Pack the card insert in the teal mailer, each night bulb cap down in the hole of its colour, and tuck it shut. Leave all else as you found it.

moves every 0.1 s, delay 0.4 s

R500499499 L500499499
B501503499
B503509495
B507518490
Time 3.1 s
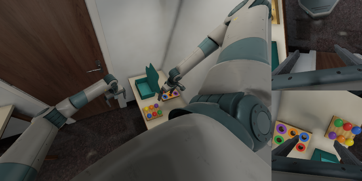C555 R563670354500600500415500448128e604527355 L460671342500600500415500448128e400604282 E468555

B511528484
B515538480
B518546476
L498499498 B521552472
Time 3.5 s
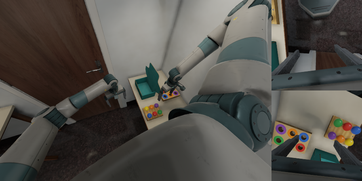C555 R563670354500600500415500448128e603527355 L460671342500600500415500448128e399604282 E468555

B524557468
B526561466
R500499499 B527564465
B527566464
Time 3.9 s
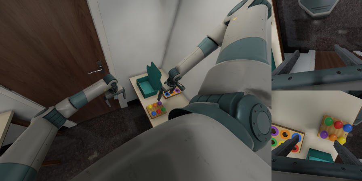C555 R563669355500600500415500448128e603527355 L460671342500600500415500448128e399604282 E468555

B527566463
B527565464
B526563465
B524559468
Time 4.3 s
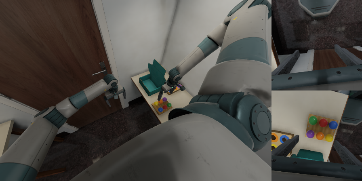C555 R563670355500600500415500448128e605527357 L460671342500600500415500448128e402604282 E468555

B522554470
B519547474
B516540478
B512531483
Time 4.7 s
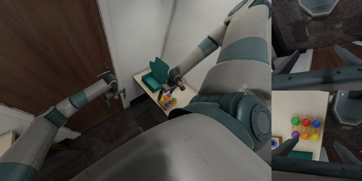C555 R564669355500600500415500448128e605527355 L461671343500600500415500448128e400604283 E468555

B509523487
B505513492
B503505496
B504500492
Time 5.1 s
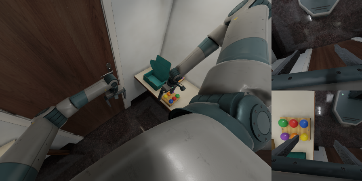C555 R564669355500600500415500448128e606527356 L461671343500600500415500448128e402604283 E468555

B510500482
B516501470
B522501459
B527500449
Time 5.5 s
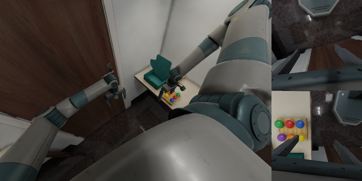C555 R564669355500600500415500448128e605527355 L461671343500600500415500448128e401604283 E468555

B532500440
B536500433
B539500427
B541500422
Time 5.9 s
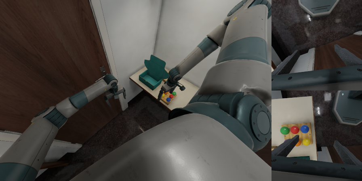C555 R563669355500600500415500448128e602527356 L460671343500600500415500448128e399604280 E468555

B542499419
B543499417
B543499418
B543500419
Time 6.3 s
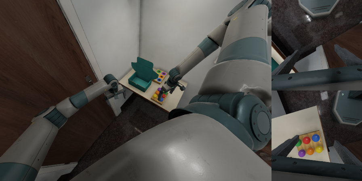C555 R564670355500600500415500448128e601527356 L461671343500600500415500448128e399604278 E468555

B541499423
B538499428
B534500435
B530501443
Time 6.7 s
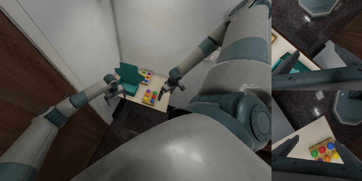C555 R564670354500600500415500448128e604527355 L461671342500600500415500448128e400604282 E468555

B525500452
B520500462
B514500472
B508501484
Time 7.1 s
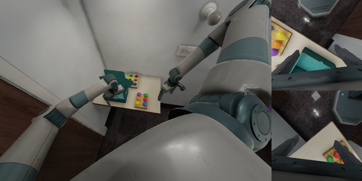C555 R564670354500600500415500448128e604527354 L461671342500600500415500448128e400604282 E468555

hold
hold
hold
hold
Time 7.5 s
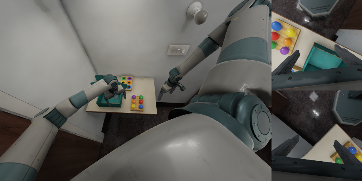C555 R564670354500600500415500448128e604527354 L461671342500600500415500448128e400604282 E468555

hold
R500498500500499501500 L501504491496498499500
R500496500501499502500 L502507481492495497500
R500494502502498503500 L503512469487491496500
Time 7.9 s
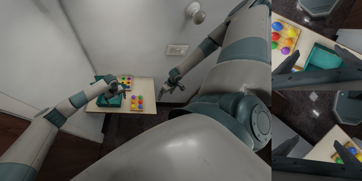C555 R563669355500600500415500448128e604527355 L460671342500600500415500448128e400604283 E468555

R501492503502497504500 L504515462484489495500
R501490506503495504500 L505517458482488494500
R501489508503494505500 L505517457481487494500
R500487508503494506500 L505517457480487494500
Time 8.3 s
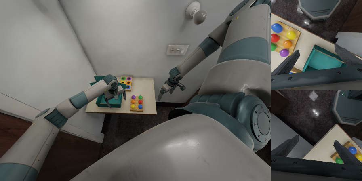C555 R564669355498600500415499447128e606527353 L461674337503600492417498444128e400606281 E468555

R501486508503494507500 L505516457480487494500e506521485
R501485508504494507500 L505516457480487494500e504519485
R502485507504494507500 L505515458480487494500e499512487
R502485506504495506500 L506515458480487494500e498510488
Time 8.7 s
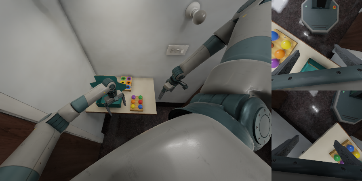C555 R564666358492600503419495441128e608523351 L463680324512595472426490433128e400612277 E468555

R502484505504495506500 L506513460480487494500e499513486
R502484504504495507500 L508511461480487494500
R503483503504495507500 L509507463481487494500
R503482501503495508500 L511503465481487494500
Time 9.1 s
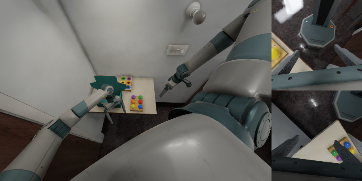C555 R564661361483598507424491436128e612518347 L464685310524585453436478426128e400617272 E468555

R503481500503496508500 L513499468481488493500e500508489
R502481498504496508500 L513496471480487493500e500507490
R502481496504497508500 L513495472480487493500
R501483494504498508500 L514496472480487494500
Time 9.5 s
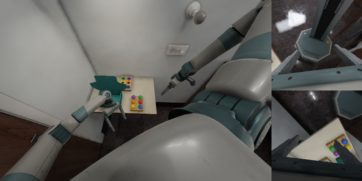C555 R565655362474596510429488431128e614513342 L468689297538570440446464424128e400623265 E468555

R500483492503499509500 L514495472481487494500
R498485491503500509500 L514495473481487493500
R496486490502500509500 L513494475481487493500
R494488490502501509500 L512493478481487493500
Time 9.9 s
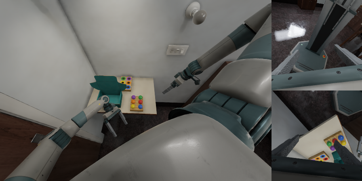C555 R566649362465593512433484427128e619509336 L472688287553551432454450427128e400627260 E468555

R492490490502502509500 L512492482481487493500
R489493490502503509500 L512490486481487493500
R485496490501504509500 L512489488481487492500
R481498491500504509500 L511489490481487492500
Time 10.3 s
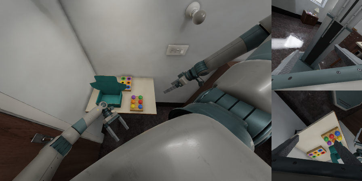C555 R565645360455588515435479427128e626508329 L477686279567531432460437433128e401633252 E468555

R477501492500505509500 L510490490481487492500
R475503495499505507500 L510490492481487493500
R473506497499505506500 L509490493481487493500
R472507499499504504500 L509489495481487492500
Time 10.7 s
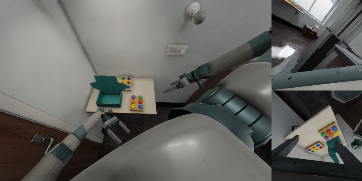C555 R561643357447583518435474429128e632512323 L481683276577512438464428441128e402636247 E468555

R472508501499503503500 L506490498481487492500
R473508503499503501500 L505491501481486492500
R475509505498502500500 L503491503481486492500
R475509506498502499500 L503492504481486492500
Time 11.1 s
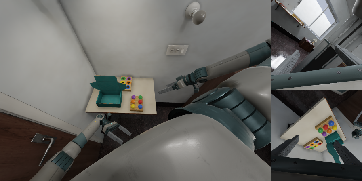C555 R552645356441578521433467434128e639526318 L484679273587490452465418455128e405642236 E468555

R476510508499501498500 L502492504481487492500
R476510509499501497500 L501493506481487492500
R477509510500500497500 L499494507482486492500
R477508511500499496500 L497495509482486492500
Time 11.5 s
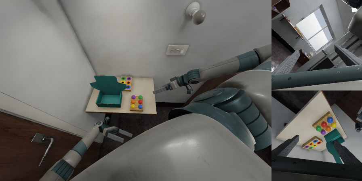C555 R544648358441578521431466436128e640535319 L486677274591474468464413467128e406645229 E468555

R478507512500499495500 L495496510482486492500
R478507514500498494500 L494496512481486492500
R480506514500498494500 L493497511482487492500
R486503510501498496500 L495498507487491494500
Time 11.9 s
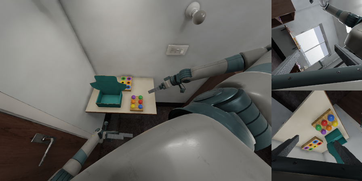C555 R536652361444580520430467437128e638545324 L486675276592461490460410481128e409648220 E468555

L497499503494495497500
hold
hold
hold
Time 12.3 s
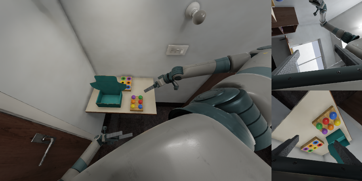C555 R529654367449584519429471435128e634556329 L484674281587453514454412494128e411649210 E468555

L500500499
hold
R499498498
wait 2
R500499498
hold
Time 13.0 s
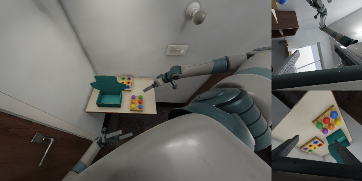C555 R528655367449584519430472435128e633558330 L484674281586453517453412495128e412650207 E468555

hold
R493500504500499497500 L496499504494495497500
R487502511501498494500 L493500509487491495500
R481502516501497493500 L489501513482488493500
R481502518501496492500 L487501515481487492500
R482500518501495492500 L486502516481486492500
R483499519502495491500 L485503516481486492500
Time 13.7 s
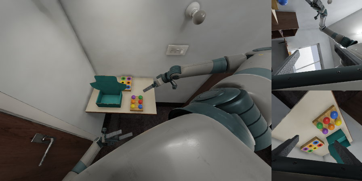C555 R526655369451585519430474434128e632561332 L483674283584452524451413498128e412650205 E468555

R484498519502495492500 L484504517481487492500
R485497519502495492500 L483504517481487492500
R485495518502494492500 L482504518481487492500
R485494518502494492500 L481505518481487492500
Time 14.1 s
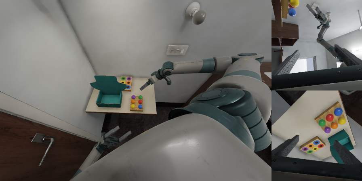C555 R521656374458589517431481430128e627568336 L479674288576452544444418508128e414650197 E468555

R485493518502494492500 L481505518480487492500
R486493518501494492500 L480504519480488492500
R486492517501494493500 L479503519480488492500
R487491517501494493500 L478502520480488493500
